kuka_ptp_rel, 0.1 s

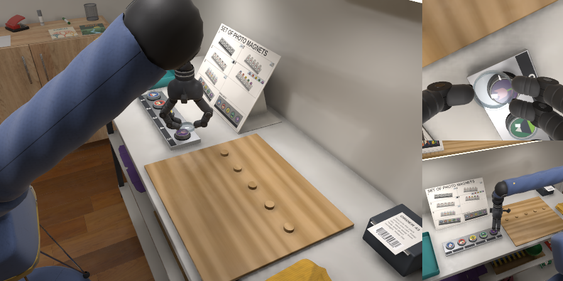R joints 131 18 -113 108 -69 33 27, 680 13 69, 0 0 -100, -88 48 0, 41, tips 0 -33 159, 15 31 160, -15 31 160. Torso joints 372. Base. Camera 338 -868 672, 36 74 -57, 90 -44 0

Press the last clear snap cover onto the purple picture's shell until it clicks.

PTP_REL {A1 -0.51, A2 -0.34, A3 0.14, A4 0.07, A5 0.19, A6 -0.50, A7 0.51}
GRIP(26.2)
